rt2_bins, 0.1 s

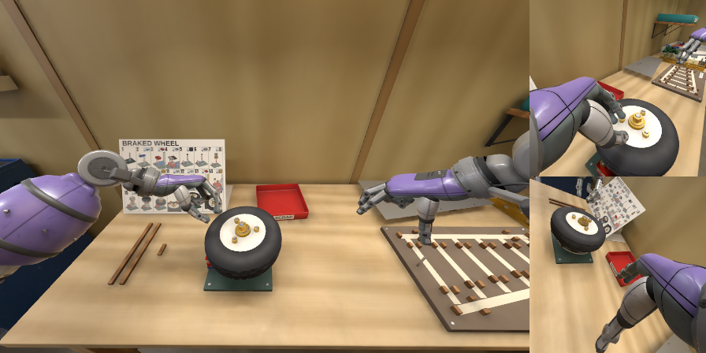R 416 -265 1070, 0 0 -100, 70 71 0, 96, tips 15 -12 123, 23 106 124, 6 106 125, -10 40 66. L 470 133 1041, -30 -54 -79, -81 58 -8, 19, tips 15 -30 124, 24 -64 126, 6 -64 125, -10 -40 66. Base. Head 0 34. Camera 164 0 1359, 83 0 -56, 0 -100 0

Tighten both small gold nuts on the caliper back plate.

0 128 128 128 128 128 128 0 128 128 128 128 128 128 128 128 128 128 128 128 128 135 126 117 134 137 204 128 128 128 128 128 128 128 128 128 128 128 128 128 128 128 128 128
